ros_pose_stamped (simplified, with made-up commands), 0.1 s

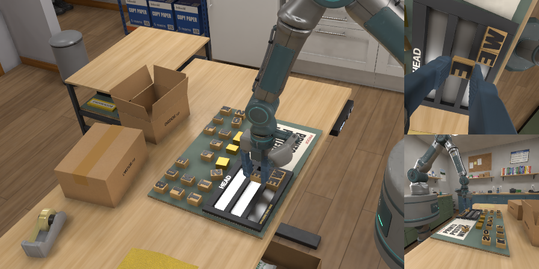R 483 -75 68, 1 -1 -100, -95 30 -1, 35. Base. Camera 362 856 982, 23 -75 -62, -97 -21 -10
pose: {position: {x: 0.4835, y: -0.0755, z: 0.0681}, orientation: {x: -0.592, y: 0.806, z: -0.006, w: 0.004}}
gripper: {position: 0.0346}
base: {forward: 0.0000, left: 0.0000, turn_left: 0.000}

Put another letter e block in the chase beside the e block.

pose: {position: {x: 0.4529, y: -0.0584, z: 0.0621}, orientation: {x: -0.592, y: 0.806, z: -0.003, w: 0.002}}
gripper: {position: 0.0249}
base: {forward: 0.0001, left: -0.0001, turn_left: 0.000}
